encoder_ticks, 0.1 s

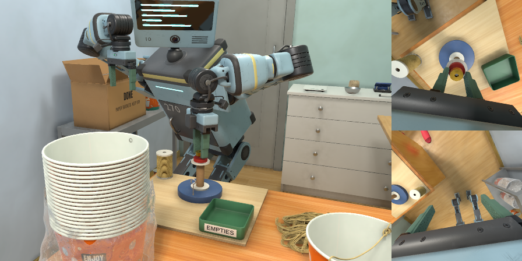R joints 153 8 -83 87 118 -101 84, 431 29 294, 0 0 -100, 0 -100 0, 110. L joints 14 114 20 113 110 -80 10, 440 428 144, 1 0 -100, 33 94 0, 37. Torso joints 294. Base. Camera 1157 1096 485, -69 -67 -27, -70 72 2
3786,2134,1099,3040,3394,902,3004,110,2210,3340,2278,3330,3298,1140,2159,37,294,0,0,2048

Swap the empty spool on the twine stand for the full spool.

3786,2134,1099,3040,3394,902,3004,110,2186,3326,2314,3327,3286,1119,1825,37,294,0,0,2048
